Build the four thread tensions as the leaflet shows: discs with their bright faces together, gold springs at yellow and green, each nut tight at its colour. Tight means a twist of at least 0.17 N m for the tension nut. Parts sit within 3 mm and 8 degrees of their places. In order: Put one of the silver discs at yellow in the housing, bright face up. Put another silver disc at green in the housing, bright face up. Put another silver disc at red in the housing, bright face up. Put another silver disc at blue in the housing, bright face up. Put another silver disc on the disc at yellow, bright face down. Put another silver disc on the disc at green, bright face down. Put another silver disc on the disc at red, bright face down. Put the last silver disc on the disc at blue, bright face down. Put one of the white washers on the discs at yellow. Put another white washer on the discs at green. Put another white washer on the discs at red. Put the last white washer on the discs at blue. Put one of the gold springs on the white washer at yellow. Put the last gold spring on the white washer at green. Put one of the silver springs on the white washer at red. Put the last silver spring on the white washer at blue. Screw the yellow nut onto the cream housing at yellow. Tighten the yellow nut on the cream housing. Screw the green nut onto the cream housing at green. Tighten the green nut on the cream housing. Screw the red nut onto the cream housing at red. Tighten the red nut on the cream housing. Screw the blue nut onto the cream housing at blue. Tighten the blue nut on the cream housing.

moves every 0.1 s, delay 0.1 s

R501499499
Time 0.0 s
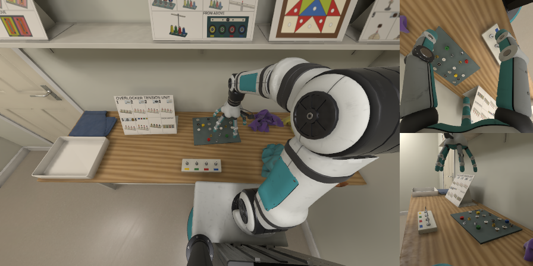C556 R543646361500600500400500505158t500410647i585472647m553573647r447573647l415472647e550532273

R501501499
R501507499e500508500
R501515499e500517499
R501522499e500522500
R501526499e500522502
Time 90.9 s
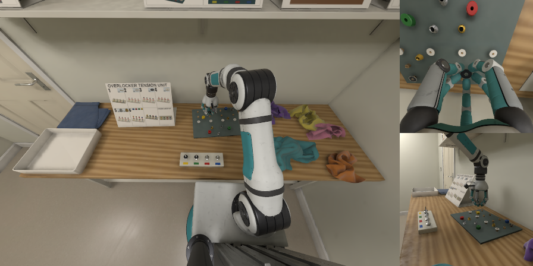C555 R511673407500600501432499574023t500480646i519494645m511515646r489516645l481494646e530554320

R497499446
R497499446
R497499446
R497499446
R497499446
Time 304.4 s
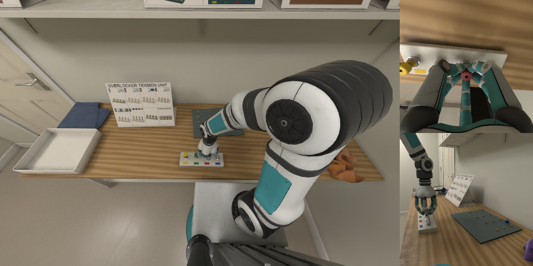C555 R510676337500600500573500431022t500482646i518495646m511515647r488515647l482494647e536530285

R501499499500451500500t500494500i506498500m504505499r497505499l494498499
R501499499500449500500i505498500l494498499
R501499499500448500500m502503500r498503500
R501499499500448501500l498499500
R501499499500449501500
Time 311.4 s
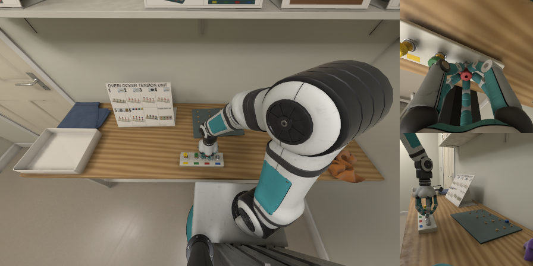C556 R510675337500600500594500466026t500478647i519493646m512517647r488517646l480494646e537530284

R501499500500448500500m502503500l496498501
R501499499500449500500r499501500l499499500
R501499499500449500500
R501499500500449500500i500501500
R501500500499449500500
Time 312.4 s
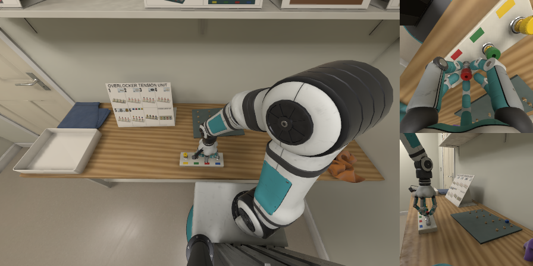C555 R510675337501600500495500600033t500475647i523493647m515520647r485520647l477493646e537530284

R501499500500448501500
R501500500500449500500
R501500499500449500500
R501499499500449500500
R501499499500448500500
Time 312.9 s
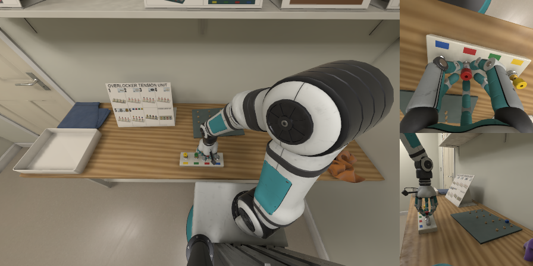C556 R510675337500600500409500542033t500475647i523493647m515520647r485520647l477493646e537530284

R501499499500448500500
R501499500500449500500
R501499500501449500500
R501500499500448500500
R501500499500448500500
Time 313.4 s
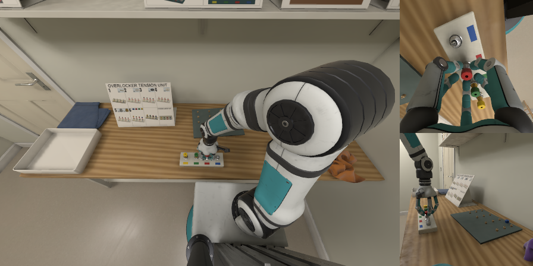C556 R510676337500600500415500447033t500475647i523493647m515520647r485520647l477493646e537530284

R501499500500449500500
R501499499500449500500
R501499499500449500500l499500501
R501499499500449500500t500504500i496501500m498497500r502497500l503501501
R500499499500448501500t500505500i495501500m497496500r503496500l504501500
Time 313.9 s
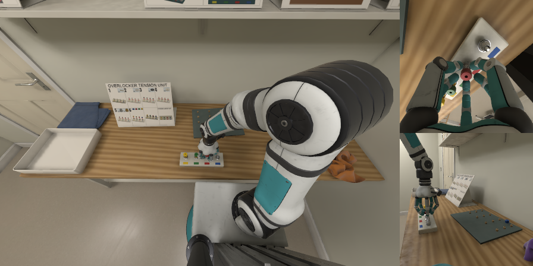C556 R510675337500600500487500401032t500476647i523493647m514519647r486519647l477493647e537530284

R501499499500460501500t500505500i495501500m497496500r503496500l505502500
R501500500500481500500t500505500i495502500m497496500r503496500l506502500
R501500500t500505500i495502500m497496500r503496500
Rt500505500i495502500m497496500r503496500l506502500
R501499499t500501499i498500499m499498499r501498499l502500499
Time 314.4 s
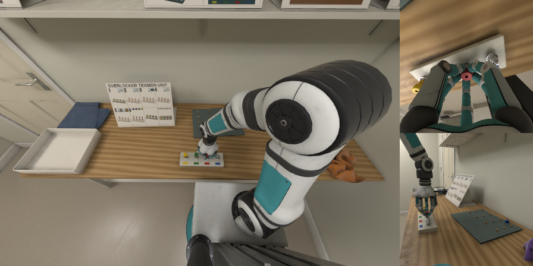C556 R510675337500600499524499403020t500483647i517495648m511515648r489515648l483495648e537530284

R501500499500512500500t500505497i493502496m495494496r505494496l508502496
R501500499500533500500t500509495i487504492m492489492r508489492l513504492
R501499499500548500500t500512493i484506490m490487490r509487490l516505490
R501499499501552500500t500511494i485506491m490488491r509487491
R501499499501552500500
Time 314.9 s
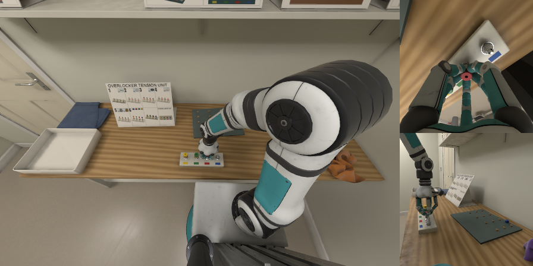C555 R506679335500600500463500407017t500484646i516494646m510513646r490514646l484495647e533533282

R501498499500552500500r508487492l515504491
R501498499500552500500
R501499499500552500500
R501499499500552501500
R501498499500552500500
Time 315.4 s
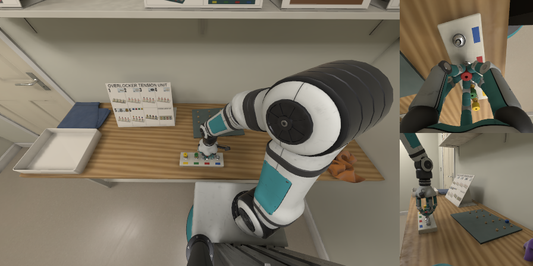C555 R506679335500600500402500481017t500484646i516495646m510513646r490514646l484495647e534533282

R501498500500552500500
R500499500500552500500
R501499499500552500500
R501498500500551500500
R501499500500552500500
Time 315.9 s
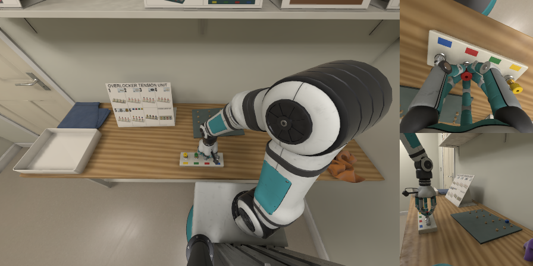C556 R510676337500600500431500572017t500484646i516495646m510513646r490514646l484495647e536530284

R501499500500552500500
R501498499501552500500
R501499499501552500500
R501499500500552501500
R501498500500552501500
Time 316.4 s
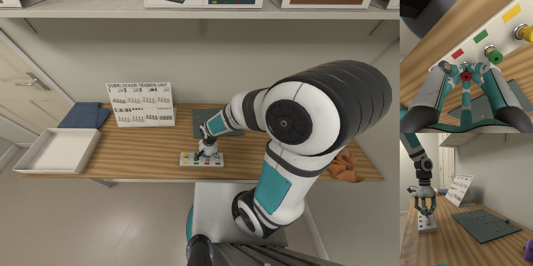C556 R510676337500600500523500597017t500483646i516495646m510513646r490514646l484495646e537530284

R501499500500552500500
R501499499500552500500
R501498499500552500500m491489492r507486491l516503491
R501499499500552500500
R501499499500551500500
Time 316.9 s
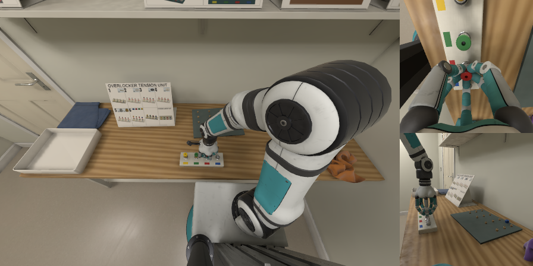C555 R506679335500600500594500535017t500483646i516495646m510513646r490514646l484495647e533533282

R501498499500551500500
R501499499500552500500
R501499499500552500500
R501498499500552500500
R501498499500547500500t500507496i490505495m493492495r505491495l511503494
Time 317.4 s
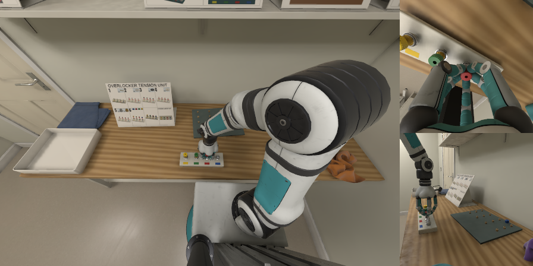C555 R506679335500600499581500441017t500483646i516495646m510513646r490513646l484495647e533533283

R501499499500527500500t500502499i497501499m498498499r502497499l503501499
R501499499500507500500t500499500i501500500m500501500r500501500l499500500
R501499499500498500500
R501499499500492500500m500501499r499500499l500500499
R501499499500474500500t500499499i501500499m501501499r499501499l500500499
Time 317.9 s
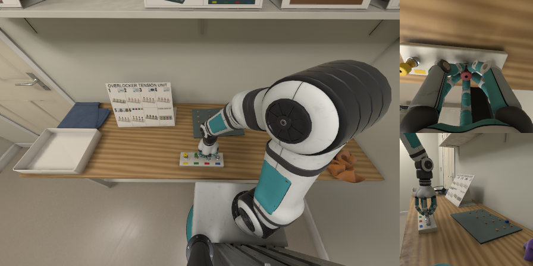C556 R510676337500600499568500426021t500481647i518494647m511515647r489515647l482494647e537530285

R501499499500457500500t500497499i503499499m502502499r498503499l497499499
R501499499500450500500t500494499i506497499m504504500r497505500l494498499
R501499500500449500500t500495500i505498500l494498500
R500499500500448500500t500497501m502503501l496499501
R500500499500448501500l499500501
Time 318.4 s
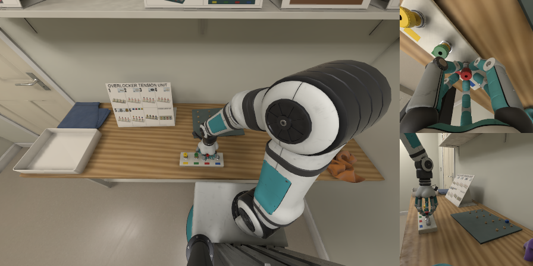C555 R510676337501600500600499509032t500476646i523492646m514519646r486519646l477492646e536530285

R501500499500449501500
R502499500500449500500
R501499500500448500500
R501499499500448500500
R501499499500449500500
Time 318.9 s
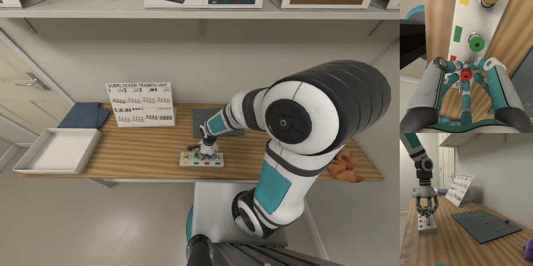C555 R510676337501600500548500588033t500475647i523492646m514519647r485520646l477492647e536530284

R501499499500449500500
R501499500500449500500
R501499500500449500500
R501500500500448500500
R501500499500448500500
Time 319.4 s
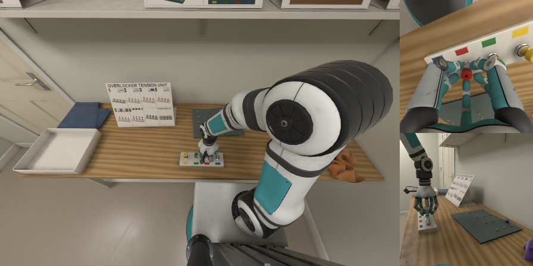C556 R510676337500600500453500588033t500475647i523492646m514519647r485520646l477492647e537530284

R501499499500449500500
R500499499500449500500
R500499499500448500500
R501499500500448500500
R501499500500449500500
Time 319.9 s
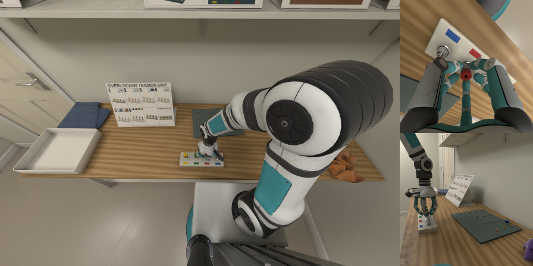C555 R510676337500600500400500509033t500475647i523492646m514519647r485520646l477492647e537530284

R501500499500449500500
R501500499500449500500
R501499499500449500500
R501499500500448500500
R501499500500448500500
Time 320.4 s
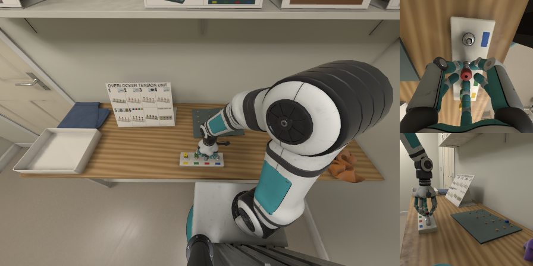C556 R510676337500600500437500422033t500475647i523492646m514519647r485520646l477492647e537530284

R501499499500449500500t500501500m499499500l501500500
R501499499500449500500t500505500i497501500m497497500r502497500l505501500
R501499499500449500500t500505500m497496500r503497500l505502500
R501500499500464500500t500505500i496501500m497496500r503497500l505502500
R501500499500485500500t500505500i496501500m497496500r503496500l505502500
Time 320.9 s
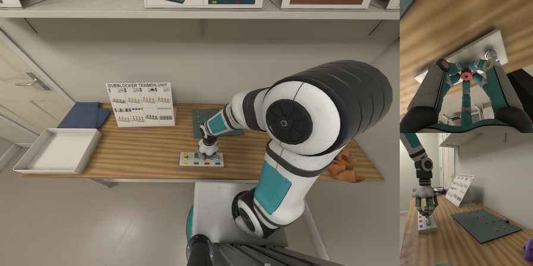C555 R510676337500600500521500402024t500480647i521493646m512516647r488517646l481494647e537530284

Rt500505500i496501500m497496500l505502500
Rt500500499i496502500m497496499r503496500l501500499
R501499499500501501500t500500499i496502500m500499499r503496500
R501499499500516501500t500503499i500501500m498498499r501499500l504501499
R501499500500537500500t500508497i495502496m495494496r503495496l510503496
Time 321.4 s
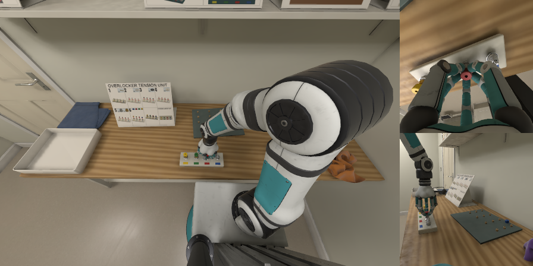C556 R510676337500600500514500401020t500481647i517494647m511514647r490515648l482494647e537530284

R501500500500549500500t500511495i490504493m492490493r506491493l514505493
R501500499500552500500t500511494i488504493m491488492r507489492l515504492
R501499499500552500500t500511494i487504493m489487491r508487492l516504491
R501499499500552500500t500512494m489487491r508487492
R501499499500552500500l516505491
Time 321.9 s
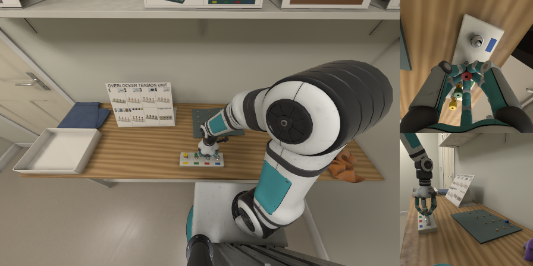C555 R506679335500600500427500432017t500484647i516494645m510513647r490514646l484495647e533533282

R501499499500552500500
R501499499500552500500
R501499499500552500500
R500499499500552500500
R500499499500552500500
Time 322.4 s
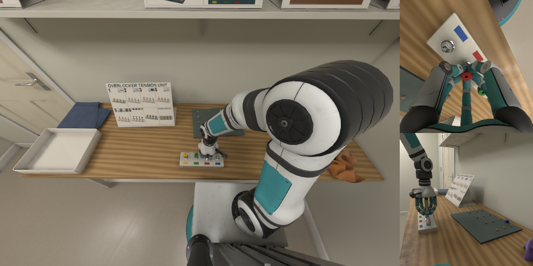C555 R506679335500600501403500524017t500484647i516494645m510513647r490514646l484495647e533533282

R501499500500552500500
R501499500500551501500
R501499499500552501500
R501499499500552500500
R501499500500552500500
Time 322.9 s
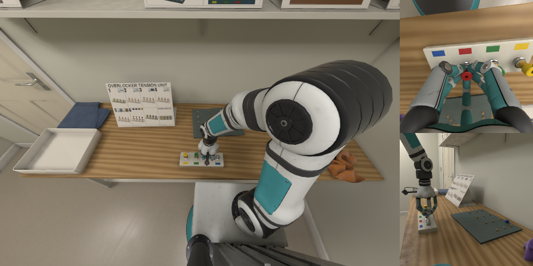C555 R510676337500600500468500595017t500484647i516494646m511514647r490514646l484495647e536530284

R501499500500552500500
R501499500500552500500
R501499500500552500500i487505493m488488491l516504491
R501499500501552501500
R501499499501552500500
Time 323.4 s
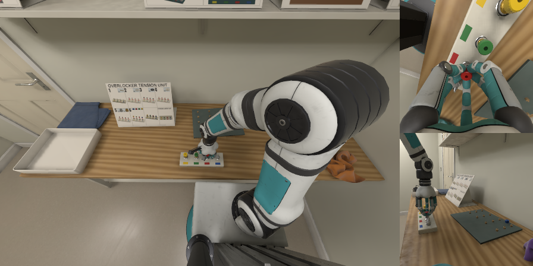C555 R510676337500600500562500578017t500484647i516494646m510514647r490514646l484495647e536530285

R501499500500552500500
R501499500500551500500
R501499499500552500500
R501499499500552500500
R501499499500552500500
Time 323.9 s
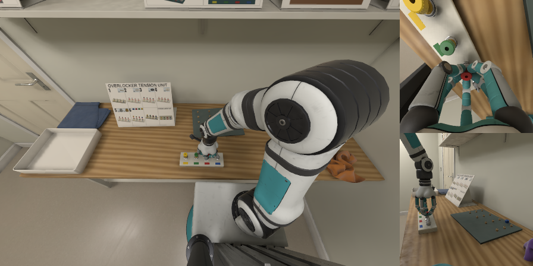C555 R510676337500600499600500491017t500484647i516495646m510514647r490514646l484495647e536530285

R501499499501552500500
R501499499501552500500
R501499499500543500500t500507497i492503496m493492495r505492495l510503495
R501499499500522500500t500501499i499501499m499499499r501499499l502500499
R501499499500505500500t500499500i501500500m500501500r500501500l499500500
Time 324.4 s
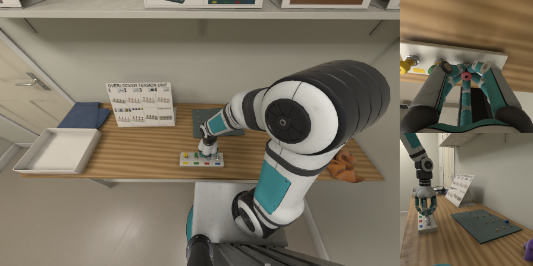C555 R506679335500600500565500424019t500483647i517494646m511514647r490515647l483495647e533533283

R501499499500498500500m500501500
R501499499500489500500t500499500m500501500r499500500l499500500
R501499499500469500500i501500500r499501500
R501500499500454500500t500496499i504499499m502503499r497503499l496499499
R501500500500449500500t500493499i507497500m504504499r496505500l494498499
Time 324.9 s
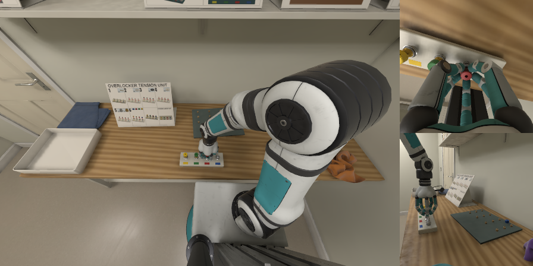C556 R510676337500600500590500455023t500480647i519494646m511516647r488516646l482494647e536530285

R501499500500448500500t500494499r497504500
R501499499500448500500t500497500i503499501l497499500
R501499499500448500500
R501499500500448500500i499500500
R501499500500448500500i499500500
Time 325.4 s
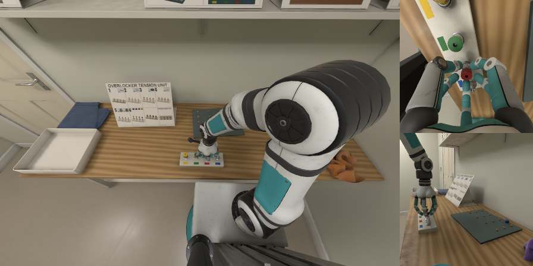C555 R510676337501600500586499551033t500475646i524492647m515520646r485520646l477493646e536530285

R501500499500448501500
R501500499500447500500
R501499500500448500500
R500499500500448500500
R501499499500448500500
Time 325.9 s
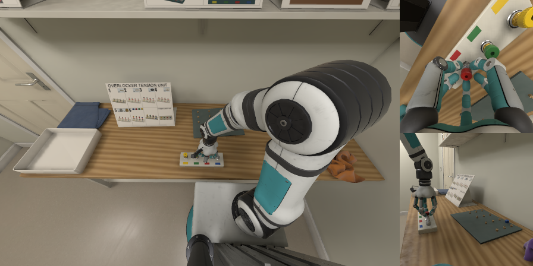C555 R510676337500600500504500600033t500475646i523492647m515520646r485520646l477493646e536530285

R501499499500448500500
R501499500500448500500
R501499500500448500500
R501500499500448500500
R501500499500448500500
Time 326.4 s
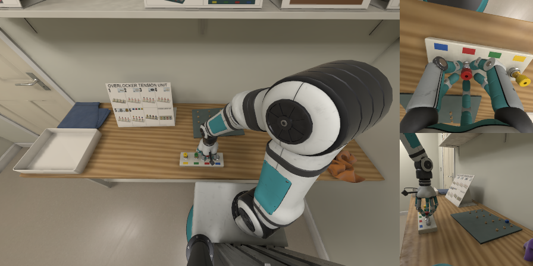C556 R510676337500600500418500557033t500475646i523492647m515520646r485520646l477493646e537530284

R501499499500448500500
R500499500500448500500
R500499500500448500500
R501499499500448500500
R501499499500448500500
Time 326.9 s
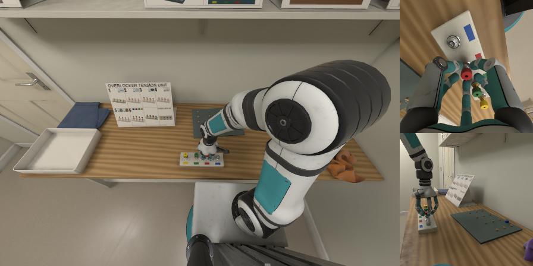C556 R510676337500600500412500453033t500475646i523492647m515520646r485520646l477493646e537530285

R501500499500448500500
R501500499500447500500
R501499499500447500500t500503500i498501500m498499500r501498500l502501500
R501499499500448500500t500505500i495502500m497497500r503496500l505501500
R501499500500457500500t500505500
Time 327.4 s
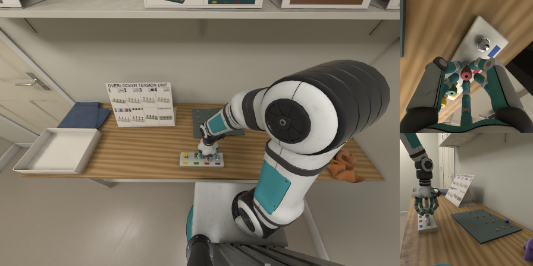C556 R510676337500600499482500402030t500477647i522493647m514519646r486519647l478493647e536530285

R501499500500477501500t500505500i495502500m497496500r503496500l505501500
Rt500505500i495501500m497496500r503496500l505502500
Rt500505500i495501500m497496500r503496500l505502500
R501500499501500500500t500500499i499500500m497496500r503496500l505502500
Rt500503498i494502497m497496497r503495497l505502497
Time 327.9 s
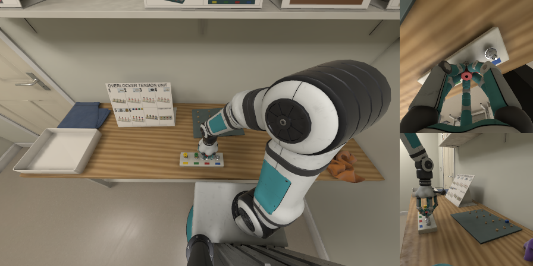C556 R510676337500600500503500400020t500482647i517494648m511515647r489515648l483495648e537530285

R501500499500500500500t500508495i489504493m494491493r507491493l511503493
R501500499500508500500t500513494i483506490m491487490r510487490l516506489
R501499499500528500500t500512494i483506490
R501499499500544500500m490488491r509487490l516505490
R501499499500550500500t500512493i483506489m489487490r509485489l517505489
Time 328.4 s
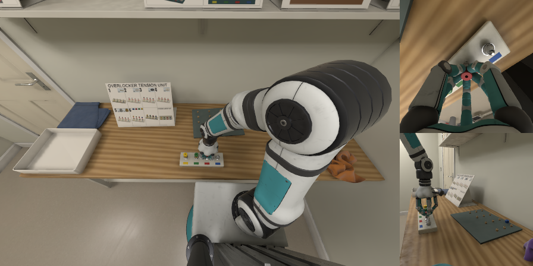C555 R506679335500600500458500409017t500484646i516495646m510514646r491514646l484495646e533533282

R501499499500551500500t500513492i481507488m489486489r510484488l519505488
R501499499500550500500r510484489
R501499499500550500500t500513493m489486490
R501499499500551500500
R501498499500551500500
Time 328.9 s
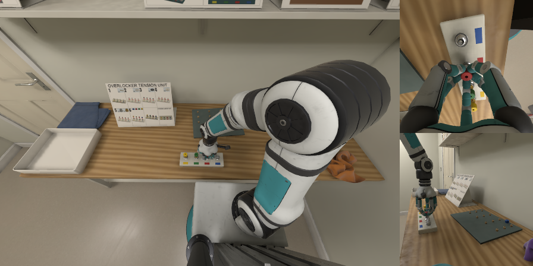C555 R506679335500600500403500474017t500484646i516495646m510514646r490514646l485494646e533533282

R501498499500550500500
R501499499500550501500
R501499499500551501500
R500498499500551500500
R500499499500550500500
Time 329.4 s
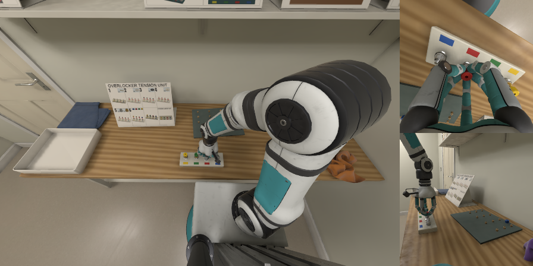C555 R506679335500600500424500565017t500484646i516495646m510514646r490514646l485495646e533533282

R501499500500550500500
R501498500500551500500
R500499500500546500500
R501499500501535500500
R501498500501526500500
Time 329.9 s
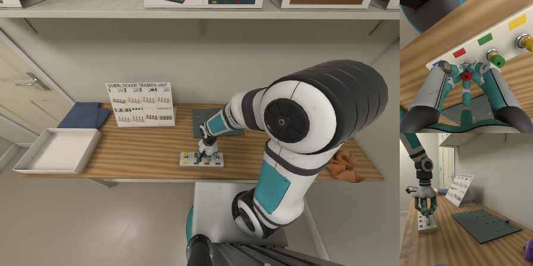C555 R510676337501600500500500600017t500484646i516494646m511513646r491514646l485495646e536530285

R501499500500522501500
R501499500500521501500i482508488m487487490r509483489
R500498500500521500500
R500498500500521500500
R501499500500522500500
